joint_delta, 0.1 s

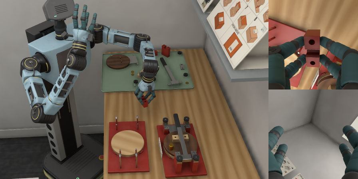R joints 65 28 -26 112 0 28 119, 350 -67 680, -25 60 76, 29 -70 66, 99, tips 19 -58 131, 19 58 131, -19 58 131, -19 -58 131. L joints 84 30 -76 80 90 -99 -70, 523 123 153, -9 -8 -99, 49 86 -12, 18, tips 19 16 130, 19 -18 131, -19 -17 130, -19 17 130. Torso joints 731. Base. Camera 1333 -920 1282, -50 60 -63, 77 64 0

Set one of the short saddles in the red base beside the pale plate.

R500501500501500500500501t500500500i500500500m500499500 L505370497370490510354485t500478489i500533482m500531483r500469483 B500500500
